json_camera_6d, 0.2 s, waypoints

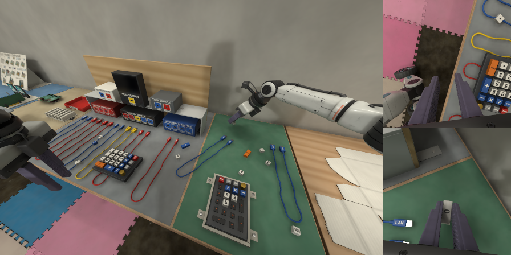R 222 -42 698, -30 39 87, 80 -39 45, 17. L -380 152 368, 0 78 63, -6 -63 78, 29. Base. Head -8 39. Camera 475, 0 -78 -63
{"right": {"position": [0.222, -0.042, 0.698], "rotation": [-0.518, -0.833, 0.197, 0.801, -0.391, 0.453], "gripper": 0.017}, "left": {"position": [-0.380, 0.152, 0.368], "rotation": [-0.998, 0.039, -0.044, -0.059, -0.629, 0.775], "gripper": 0.029}, "base": [0.000, 0.000, 0.000], "head": [-0.145, 0.683]}

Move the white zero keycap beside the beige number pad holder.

{"right": {"position": [0.199, -0.013, 0.645], "rotation": [-0.587, -0.795, 0.152, 0.729, -0.437, 0.528], "gripper": 0.000}, "left": {"position": [-0.380, 0.151, 0.368], "rotation": [-0.998, 0.039, -0.044, -0.059, -0.630, 0.774], "gripper": 0.029}, "base": [0.000, 0.000, 0.000], "head": [-0.145, 0.683]}
